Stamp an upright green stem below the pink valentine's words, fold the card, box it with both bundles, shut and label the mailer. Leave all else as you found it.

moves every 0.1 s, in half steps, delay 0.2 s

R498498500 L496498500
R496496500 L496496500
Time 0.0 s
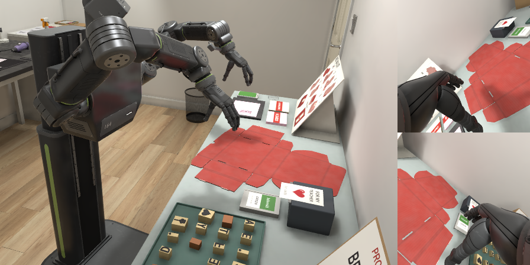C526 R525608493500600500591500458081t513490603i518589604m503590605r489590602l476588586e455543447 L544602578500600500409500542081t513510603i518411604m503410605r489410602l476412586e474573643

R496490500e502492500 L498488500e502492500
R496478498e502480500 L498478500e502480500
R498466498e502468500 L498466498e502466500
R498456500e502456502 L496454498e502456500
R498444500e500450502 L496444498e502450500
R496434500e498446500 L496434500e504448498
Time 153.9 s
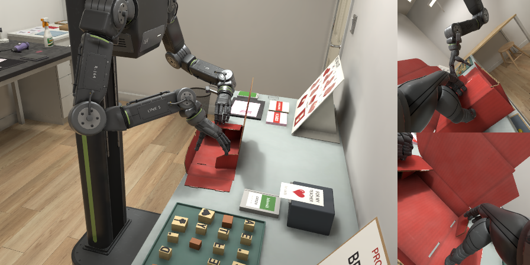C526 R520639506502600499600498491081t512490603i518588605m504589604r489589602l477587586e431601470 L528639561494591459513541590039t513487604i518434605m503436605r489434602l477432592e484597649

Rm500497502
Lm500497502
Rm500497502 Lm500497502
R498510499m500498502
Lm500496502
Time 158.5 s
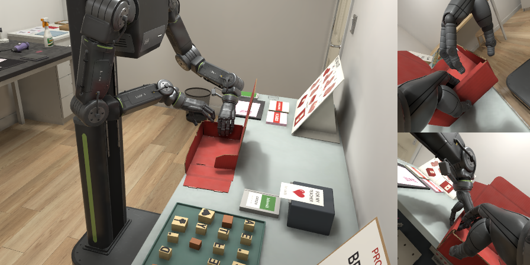C526 R514639563541591508591460492056t512505605i518574606m504573605r489574602l477576592e421608507 L533650562499600495525505597008t513470603i517449605m504449605r489448601l477450592e495597642

Li500502500m500499501l500501500
R497498497 L496498499
L494498500i500501500l500501500
Li500501500l500501500
Lm500501500l500501500
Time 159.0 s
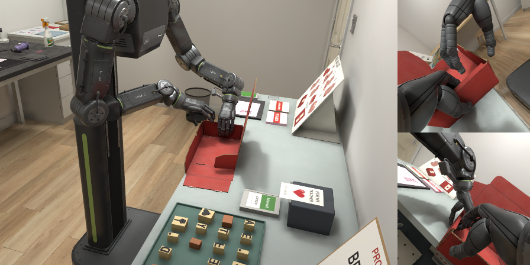C526 R514639562541591508591460492056t512505605i518574606m504573605r489574602l477576592e421608507 L533650562499600495525505597011t513473604i518450605m504448605r489448602l477452592e495597642

hold
Ll500501500
hold
R498506501 Lt501489497i500507498m500503499r500501500
R498514499 Lt503475490i499514495m500507498r500503499
R498516499 Lt505464480i499521490m500510496r501505498
R498512499 Lt505465478i498522488m500509495r501505498l501503499
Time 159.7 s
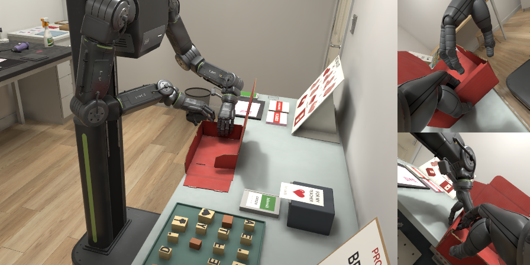C526 R514639562541591508591460492056t512505605i518574606m504573605r489574602l477576592e421608507 L532650562499600495525505597009t513472604i518451605m504450604r489448602l477453592e495597643

Lt505467479i499524488m501511495l501504499
Lt505467479i499524487r500502500
Ll501504499
hold
hold
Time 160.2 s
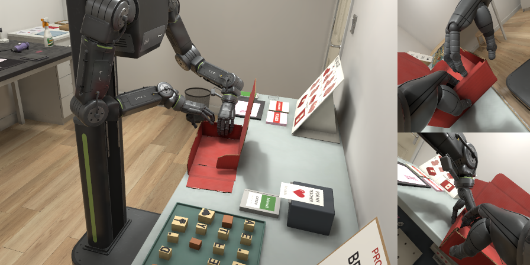C526 R514641562541591508591460492056t512505605i517574606m504573605r489574602l477576592e421608507 L532650562499600495525505597003t514468603i518452605m505452604r490452601l477454592e495597643

Ri500499499 Lr500502499
hold
hold
Ri501500500
hold
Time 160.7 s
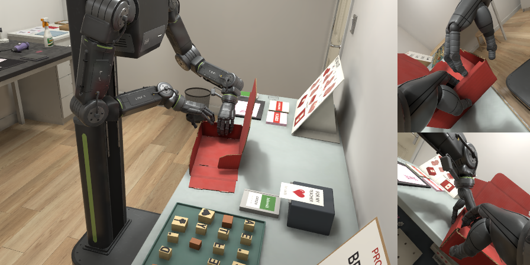C526 R514641562541591508591460492056t512505605i517573605m504573605r489574602l477576592e421608507 L532650562499600495525505597003t514468603i518452605m505453604r490453601l477455592e495597642

hold
R498508501
R499516502
R499516502i500499501
Lt502466479l501503499
Ri500496501
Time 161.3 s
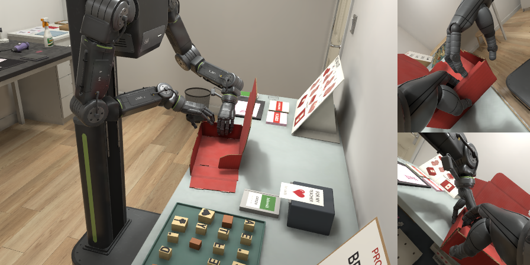C526 R514642562542591508591459492057t512505605i518576604m504573605r489574602l477576592e421608507 L532650562499600495525505597003t514468603i518452605m505453604r490453600l477455592e495597642

R502512499
Ri500493501
hold
Ri501492501
Ri501491501
Ri501490501 Lt500481492i499513495m499506498r500501500l501501500
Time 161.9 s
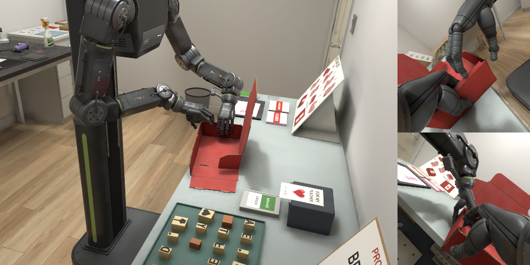C526 R514642563543590508590458492058t512505605i517578605m504573605r489574602l477576592e420608507 L532650562499600495525505597003t514468603i518452605m505453604r490453600l477456592e495597642

Lt500499500i500501500m500501500r500499500l500499500
Ri500489501 Lt500501500i500499500m500499500
Lt500501500i500498500m501498500r500498500l500498500
Ri500488501 Lt500501499i500498499m501498499r500497500l500497500
Lt500501499i500498499m501497499r500497500l500497500
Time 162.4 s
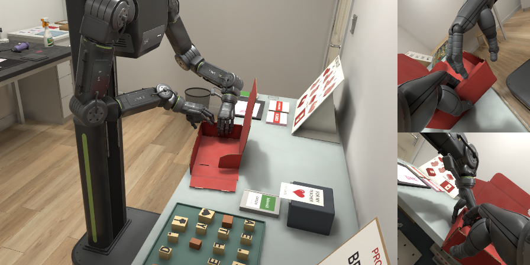C526 R514642563543590508590458492058t512505605i518577605m504573605r489574602l477576592e420608507 L532650562499600495525505597007t514471604i518450606m505452605r490452600l477455592e495597642

Ri500487501 Lt500504500i500496500m499495500r500495501l500495500
Lt499505501l500494500
Ri500486500 Lt499503501i499498500m498498501r500497501l500493500
Lm499499501r500498501l500495500
Ri500485500
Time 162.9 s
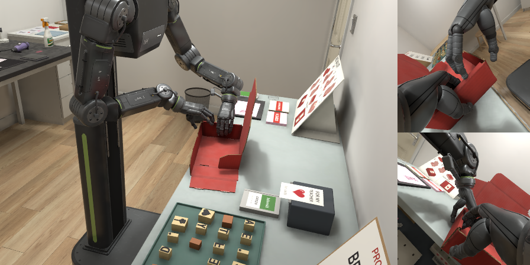C526 R514642563543590508590458492057t512505605i518576606m504573605r489574602l477576592e421608507 L532650562499600495525505597017t513475604i518446605m504446605r490447601l477448592e495597643

hold
Ri500485499
hold
Ri500484499
R498512501
hold
Ri500484500
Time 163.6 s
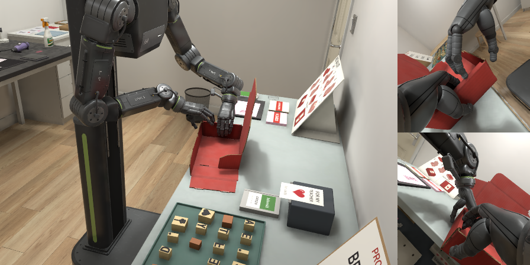C526 R514642563543590508590458492057t512505605i518575605m504573605r489574602l477576592e421608507 L532650562499600495525505597018t513476604i517446605m504445605r490445602l477444592e495597643

Ri500483500 L502500499
Ri500483499
hold
Ri500482499
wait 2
R492474481500492506500t500504500i500489500m500495500r500495500l500495500 Lt500499500i500499500m500501500r500503500l500503500
R488442458498488509500i500492500e496496443 Lt501491498i500503499m500503499
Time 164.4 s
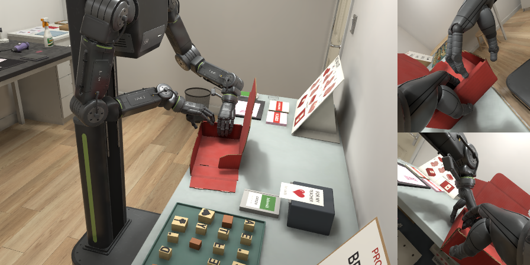C526 R514642563543590508590458492057t512505605i518575605m504573605r489574602l477576592e421608508 L533650562499600495525505597018t513476604i517446605m504445605r490445602l477444592e495597642

R487436420497488511500t500504500m500495500r500495500l500496500e498492413 Lt500498500i500501500m500503500l500502500
R491454390496492514500t500504500i500499500m500496500r500496500l500497500 L498498499t500495499i500502500m500502500
R494476371496494516500t500504500 L498498499t501485495i500507498m500504498
R498484363494498516500t500502500m500499500 Lt503475489i500513496m500507497
R497488361494498516500t501512498i500493499m500496499e506460377 Lt502484493i500510497m500505498r500504500l499504500
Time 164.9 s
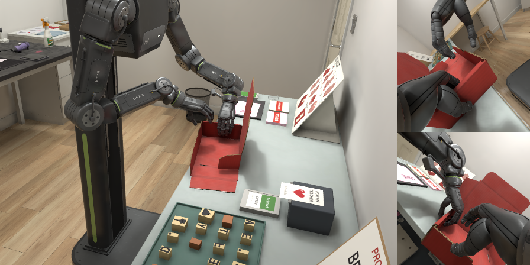C526 R513634550536593509593464498044t512510605i518566605m504567605r490567602l477569592e420607496 L533650562499600495525505597010t513470604i517448605m504448605r490448602l477446592e495597642

R497490361492500517500t500502500i500499500m500499500e508450377 Lt500495498i499506498m500503499r500505500l499505500
R497490359492500517500t500499500i500502500e510440376 Lt499498499i499504499l500504500
R497490359492500517500 Lt499499500i500503500m500501500r500502499
R499490361494500516500 Lt500499500i500502500
R499490361494500516500 Lm500501500l500501500
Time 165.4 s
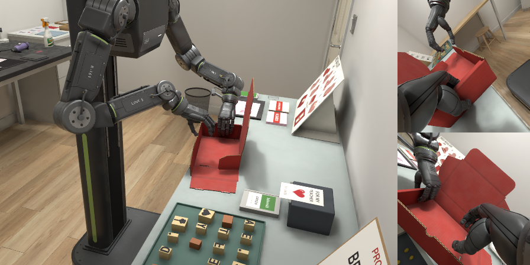C526 R512632521525597505597475501038t513514604i518565605m504565605r490567602l477568592e421599471 L533650562499600495525505597006t513468603i517449605m504450604r490452603l477451592e495597642

R506494363493500519500 Lt500499500r500499500
R518502368492500521500 Li500501500
R547520389491500526500 Lt499500500m500500501
R577540413488502531500 Lt499500500i500500499
R600554442489502532500 Lt500501500
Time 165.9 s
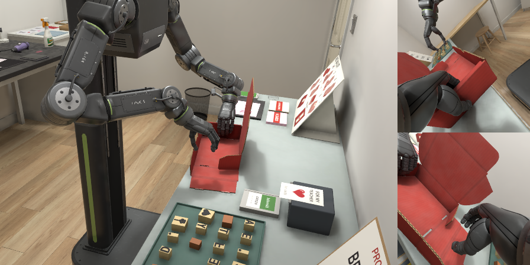C526 R514632492511599501599489502039t512513604i518566605m504565605r489567602l477568592e424582449 L533650562499600495525505597007t513469604i517449605m504450605r490451602l477452592e495597643

R610562464489502532500 Li500499500m500500499
R602564479490500530500
R582566487490500524500 Lt500501500m500499499r500497500l500497500
R550564494494500514500 Lm500499500l500494500
R523558500 Lt500499500i500501500
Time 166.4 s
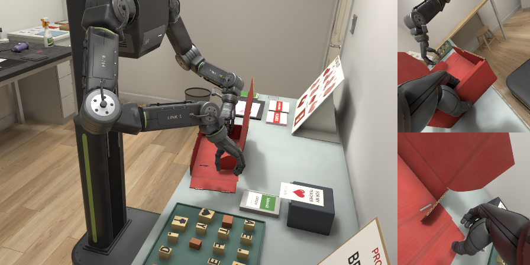C526 R534644481489599493599511501039t512513604i518566605m504565605r489567602l477568592e445587452 L533650562499600495525505597010t513471604i517448605m504449605r490451602l477452592e495597643

R497540503 Lt500502500
R480522504
R468508505499504498500 L498500501500504500500
R464502504499508498500 L498500501500508500500
R459500503500510500500e472496491 L498500501500510500500
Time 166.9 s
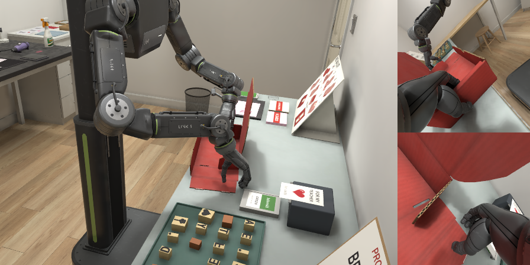C526 R536653481484598491599516501039t512513604i518566605m504565605r489567602l477568592e452591457 L533650562499600495525505597012t513473604i517448605m503449605r490448602l477446592e495597643

R459500503500512500500 L496498501500510500500
R460500505500512500500i500499501 L496498501500512500500
R460500505500512500500 L496498501500512500500
R457500504501512502500 L496498501500512500500
R457502504499512502500 L498500501500512500500
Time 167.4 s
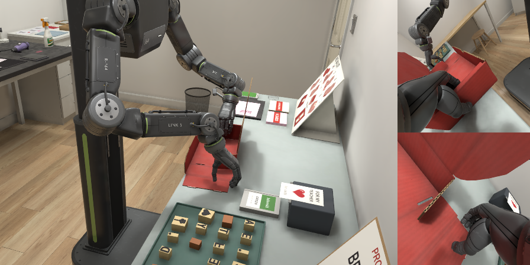C526 R529653481485599492599515493040t512513604i518567605m504565605r489567602l477568592e446590456 L532650562498600495532505595012t513473604i517448605m503449605r490448602l477446592e496597642

R457502504501512502500 L498500499500512500500
R463496502500510500500 L498500499500512500500
R483468499
R503438497i500498499
R512440497i500499499
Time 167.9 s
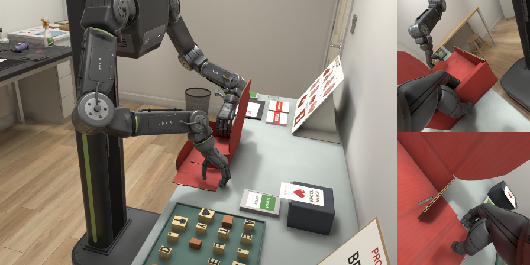C526 R521653482484598494598515485040t512513604i518566606m504565605r489567602l477568592e439590455 L532650562498600495540505592012t513473604i517448605m503449605r490448602l477446592e498597641

Ri500501500 L499498502
hold
hold
hold
hold
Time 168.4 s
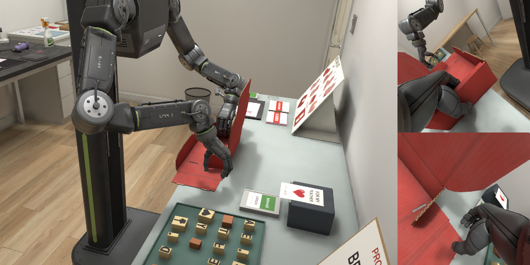C526 R522644481484598494598515485040t512513604i518566606m504565605r489567602l477568592e440588453 L532650562498600495541505591012t513473604i517448605m503449605r490448602l477446592e499596641

hold
hold
R501498502
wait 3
R498498501499498498500 Lt500506500i500493500m500493500r500493500l500493500
R496498501501496496500 Lt500512500i500488500m500487500r500490500l500488500
R496498501502494493500 Lt500517500i500483500m500484500r500485500l499486500
R496498501502492493500 Lt500518500i500483500m500483500r500484500l500486500
Lt500518500i500483500m500483500r500484501l500486498e517486510
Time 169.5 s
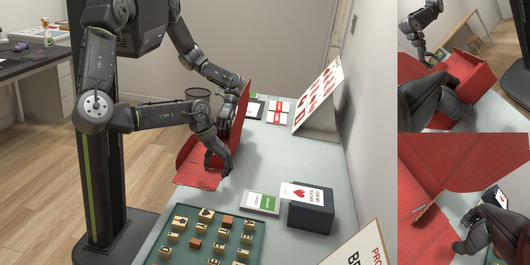C526 R523644481485599494598514486040t512513604i518566606m504565605r489567602l477568592e440588452 L532650562498600495540505591024t513479604i517442605m503442605r490442602l477439592e498596641

R498500501501496496500 Lr500487500e537470519
R498500501 Ll500494498e551458525
Lt500502500e555452524
L498490501498498501500e550450523
R498498501501498498500 L496452501496492501500e536450531
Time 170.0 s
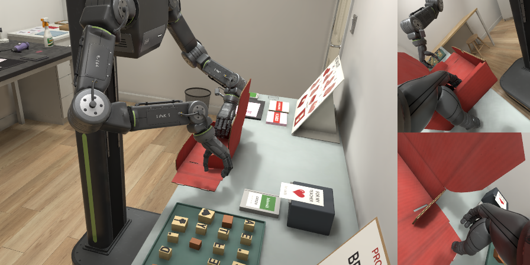C526 R522644481488599494599511490040t512513604i518566606m504565605r489567602l477568592e438587451 L532650562498600495541505591069t513501604i518420605m503420605r490420603l477421590e503593643

R498498501501494496500 L493414498492484502500
R496498499502492493500 L490404495485478504500
R496498499502492491500 L490418493478474504500
R496498499502492491500 L491444490470472505500
R496498499502490491500 L490464488464472504500
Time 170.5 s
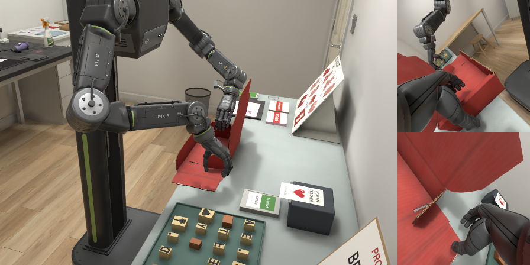C526 R523644481491599495599509492040t512513604i518566606m504565605r489567602l477568592e437586451 L531640561498600492534509594070t513502604i518420605m503420605r490419602l477419589e509583650

R498498501502490491500 L490478488462474505500
R498500499504492491500 L492486488462474505500
R496500499504492491500 L492490488461472503500
R496500499504492491500 L492494488461470503500
R496498501502490491500 L492494486463470502500
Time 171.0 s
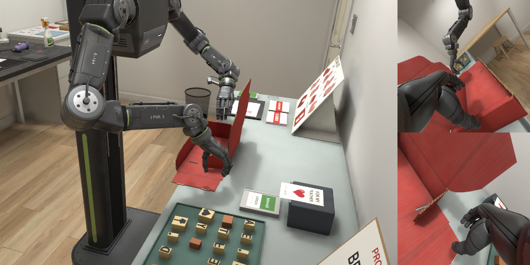C526 R522644481497600496600503499040t512513604i518566606m504565605r489567602l477568592e434584449 L530631558498595468515532594070t513502604i517420605m503420605r490419602l477419589e502582657

R498498501502490491500 L492496486465468502500
R496498499502490491500 L491496484469464501500
R496500499502492491500 L491498482473462502500
R496500499502492491500 L490500480480458502500
R498498499502492491500 L488498474482458501500e472516496
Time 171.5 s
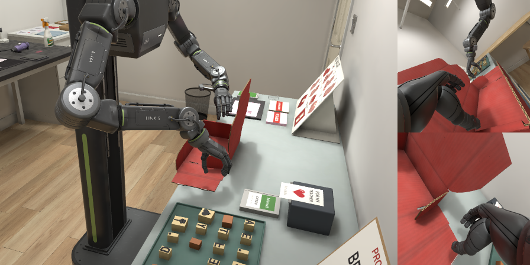C526 R522644481504600498600497505040t512513604i518566606m504565605r489567602l477568592e432582448 L529630554507584445495555583070t513502604i517420605m503420605r490419602l477419589e491587659

R498498499504492491500 L490500474487456500500e521492500
R498498499504492491500 L491504476494454500500e547486497
R498500499504490491500 L492512481503452503500
R496500499502490491500 L492516481508452506500
R496498499502490491500 L492516481512454507500
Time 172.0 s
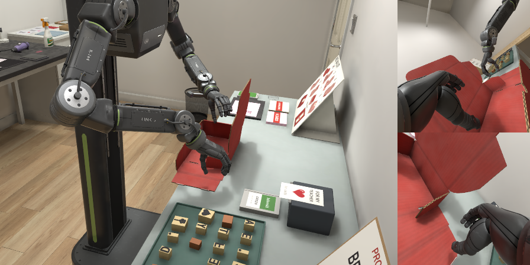C526 R522644481510600500599490511040t512513604i518566606m504565605r489567602l477568592e430580447 L528629549524576440471565571070t513502604i517420605m503420605r490419602l477419589e488588659

R496498501502492491500 L492518479517458510500
R496498501502492491500 L493524483523466516500
R498500501502492491500 L496530487527474521500
R498500499502490491500 L499534490531482526500
R496500499502490493500 L500536492534488530500
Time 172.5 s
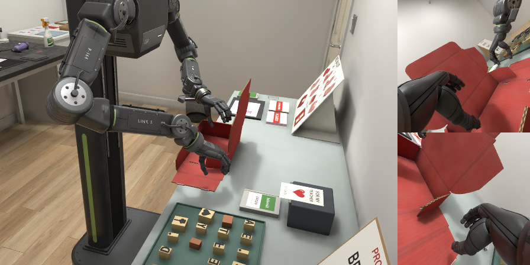C526 R522644480516599502597484517040t512513604i518566606m504565605r489567602l477568592e429578445 L527633545536583456446556563070t513502604i517420605m503420605r490419602l477419589e492592652

R496498499504492493500 L500536494534492532500
R496498501504492491500 L499536496535492534500
R496498501504492491500 L499536496533492534500
R498498501502490491500 L499538496532494532500
R498498499502490491500 L501542496529496529500
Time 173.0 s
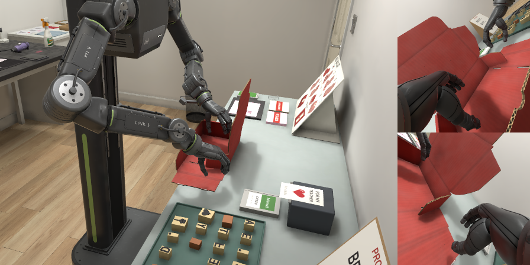C526 R522644480521598505595478523040t512513604i518566606m504565605r489567602l477568592e428576444 L527641544520596480431529566070t513502604i517420605m503420605r490419602l477419589e499595643

R498500499502492491500 L501548496524496524500
R496500501502492491500 L501552498
R496498501502492491500 L498550501509498508500
R497498503 L499536502
hold
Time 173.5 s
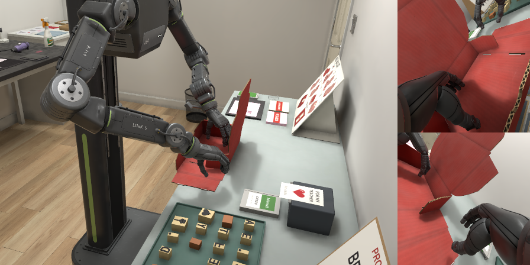C526 R522644480527596508592472528040t512513604i518566606m504565605r489567602l477568592e427575443 L527651543501600499425502566070t513502604i517420605m503420605r490419602l477419589e504596635

hold
hold
hold
Lm500499502
hold
hold
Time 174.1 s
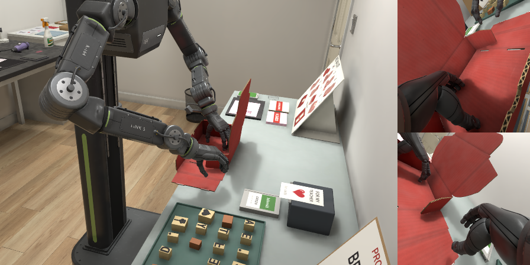C526 R521644480529595510590469530040t512513604i518566606m504565605r489567602l477568592e427575443 L527654543501600500425501566070t512502604i517420605m503420604r490419602l477419589e504597633

R502498501
Lt500500501m500498502
Lm500498503
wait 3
R489516534503488495500 Li500501500m500499501
R478528567505478488500 Lt500495501i500504501m500501500
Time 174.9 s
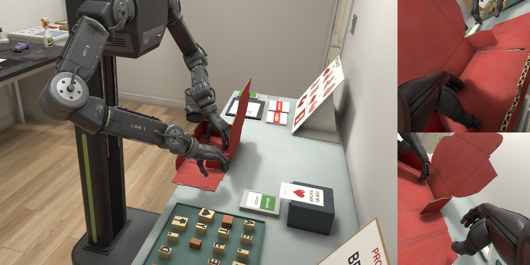C526 R521644480529595510590469530040t512513604i518566606m504565605r489567602l477568592e427575443 L527653543501600499425501566069t512502605i517419605m503420605r490419602l477419589e504597634

R471530592505480488500 Lt500490501i500506501m500502500
R472518598504490491500 Lt500489501i500506501
R483508599503502495500 Lm500503501
R499502596501508498500
R519502592500512500500
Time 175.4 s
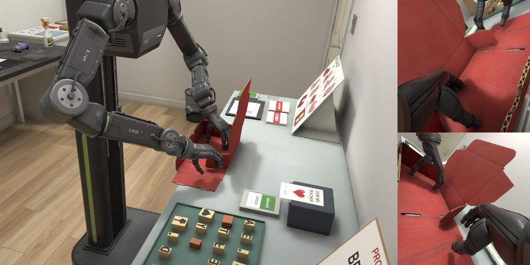C526 R517648492534593515585463538040t512513604i518566606m504565605r489567602l477568592e425581448 L527654543501600500425501566068t512502605i517421606m503420605r490419602l477419589e504597633

R533504590500512500500
R544508587500510500500
R544510573500508500500
R514502519500502500500m500501500
R476492459500496500500
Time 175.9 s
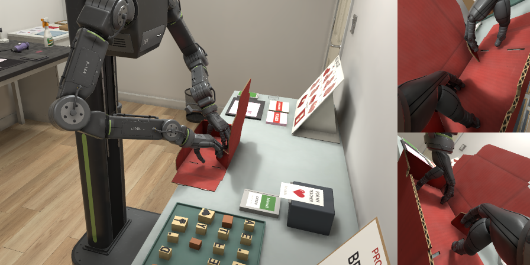C526 R520649511535593513587462532039t512513604i518566606m504565605r489567602l477568592e422596465 L527654543500600500425501566068t512501605i517422606m503420605r490419602l477419589e504597633

R450480413499492498500
R444470400502490493500
R445442424506498484500
R443416460511506474500
R423414493512510469500
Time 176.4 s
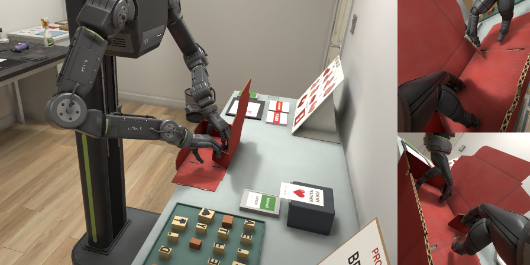C526 R517647505536592514586461533040t512513604i518566606m504565605r490566602l477568592e419590459 L527654543500600500425501566067t512501605i517422606m503420605r490419602l477419589e504597633

R401430512511508468500
R381456522510506470500
R378480525507504473500 Lt501491501i500504500m500503500
R403518524506502477500
R440554517503500482500
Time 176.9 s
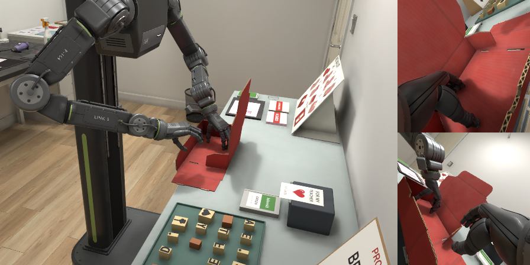C526 R501632502554582519578443526040t512513604i518566606m504566605r490566602l477568592e395580465 L527654543500600500425501566067t512501605i517422606m503420605r490419602l477419589e504597633

R494570500503496489500 Lt501492501
R537566485503492495500 Lt500493501i500503501m500503501
R566544475502482499500 Lt500494501
R578522473501474502500
R579506485499464502500 Lt500491500i500505500
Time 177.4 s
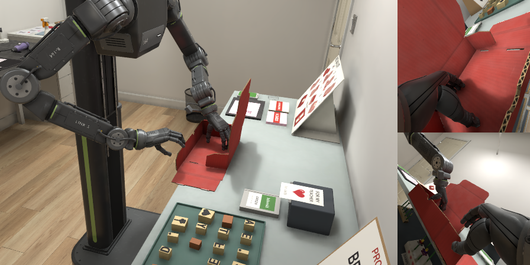C526 R491640504563574522570433525040t512513604i518566606m504566605r490566602l477568592e389581475 L527654543500600500425500566067t512500606i517421606m503419604r490419602l477419589e504597633

R575500501498458501500 Lt501485500i500507500m500505500
R568500518498454501500 Lt501484500i500508500
R560500533501454502500 Lt501486501i500506501
R549498546501452502500 Lt501491501i500504501m501502501
R537498556499452502500t499501500 Lt501494501i500502501
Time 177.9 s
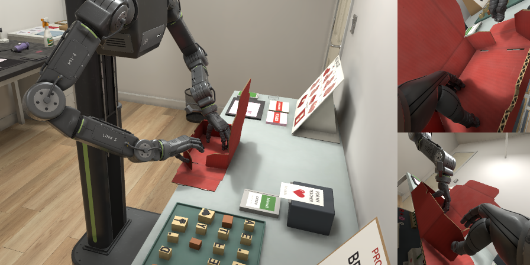C526 R506643503556574537561433541041t513512604i518566606m504566605r490566602l477568592e411585457 L527654543500600500425500566065t512499605i517422606m503420604r490419602l477419589e504597633

R524498560498452501500 Lt501497500i500501500m500500501
R512498561500452500500 Lt500499500i500500499m500499501
R500498556501452502500
R492500552501452502500 Lt500499500i500499500
R485500548501452502500
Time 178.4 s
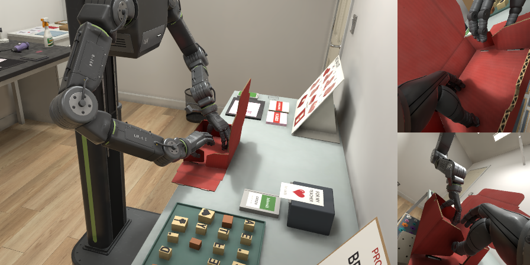C526 R512643514541574553545433559041t512512604i518566606m504566605r490566602l477568592e431585450 L527653543500600500425500566064t512499605i517423606m503422605r490419602l477419589e504597633

R479500544500452500500 Lt501500500i500498500m500498501
R474498539498452501500
R474498533498456501500t502502501 Lt500501500
R487496514501482502500
R505492490501510502500t502502500
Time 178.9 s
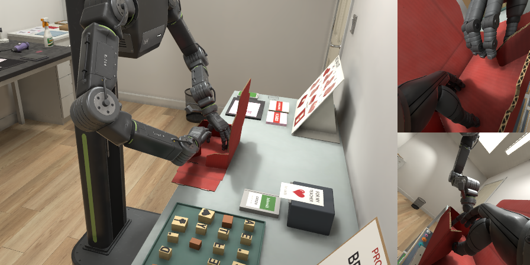C526 R509643524521574564522433571040t511513604i518566606m504566605r490566602l477568592e444584449 L527654543500600500425500566065t512500605i517422606m503422605r490419602l477419589e504597633

R517490474501534502500 Lm500497501
R523486464500544500500
R515480460500546500500
R504472455500548500500t501500500
R492464450500548500500
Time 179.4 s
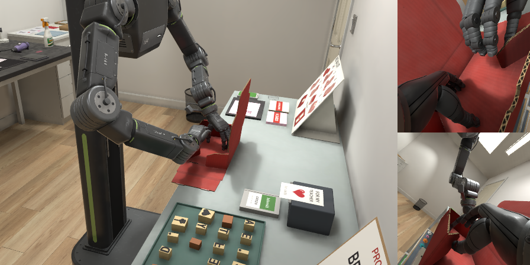C526 R509641522523574563526433570039t513514605i518566606m504566605r489566602l477568592e442583448 L527654543500600500425500566065t512500605i517422605m503422605r490419602l477419589e504597633

R480458445500548500500t500499500
R473458441500548500500 Lt500502500
R466464439499548498500 Li500498500
R454480434499548498500e382480530
R444496431499548498500e376484546
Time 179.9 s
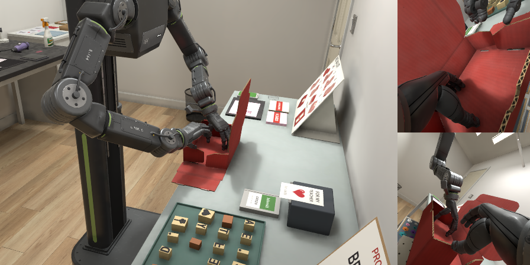C526 R508634511543574551548433557039t513514605i518566606m504566605r490566602l477568592e426577445 L527654543500600500425500566065t512500605i517422605m503422605r490419602l477419589e504597633

R435514425500548500500e376490561
R430532423498546501500
R429560429498538501500
R435580442498530501500
R456568463
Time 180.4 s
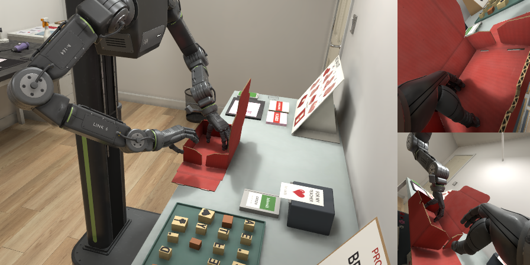C526 R498633496557574535564433538040t513513605i518566606m504566605r490566602l477568592e402574453 L527654543500600500425500566065t512500605i517421606m503422605r490419602l477419589e504597633

R476542482
hold
hold
hold
hold
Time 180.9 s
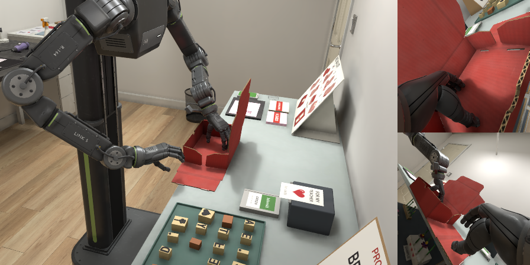C526 R489644488561574527568433530040t513513605i518566606m504566605r490566602l477568592e395577462 L527654543500600500425500566065t512500605i517421606m503422605r490419602l477419589e504597633

hold
hold
R502500499
R504500499
hold
R502500501
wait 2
R493546490503500495500
R492584479504500491500
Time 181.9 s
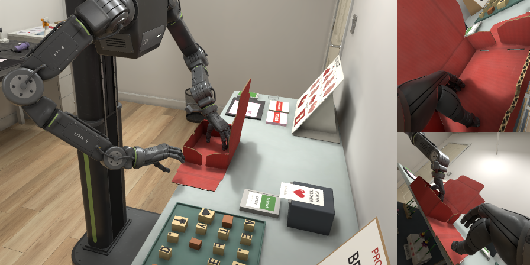C526 R490644488561574527568433530040t513513605i518566606m504566605r490566602l477568592e395577462 L527654543500600500425500566065t512500605i517421606m503422605r490419602l477419589e504597633

R516584477504500491500
R544548481
R554494491
R545448497499498502500
R534412511496492507500
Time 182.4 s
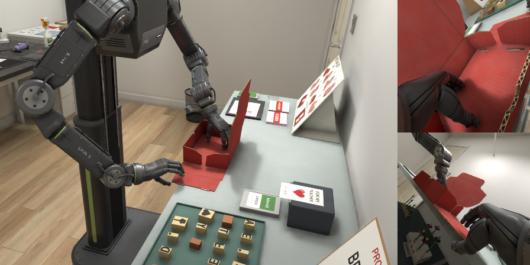C526 R491655485565570529565429528040t513513605i518566606m504566605r490566602l477568592e402586465 L527654543500600500425500566065t512500605i517421606m503422605r490419602l477419589e504597633

R526396524493484512500
R525394543492478517500
R526400561491476519500t499501500
R531412578491474519500
R533424592489474518500
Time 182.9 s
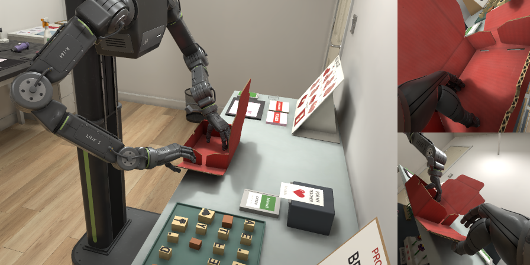C526 R499640487558575530567434535041t513512605i518566606m504566605r490566602l477568592e403576455 L527654543500600500425500566065t512500605i517421606m503422605r490419602l477419589e504597633

R535442600490478515500
R535460605491482511500t501503500
R534484609496488507500
R530500597499492502500t502503500
R514500533501486502500
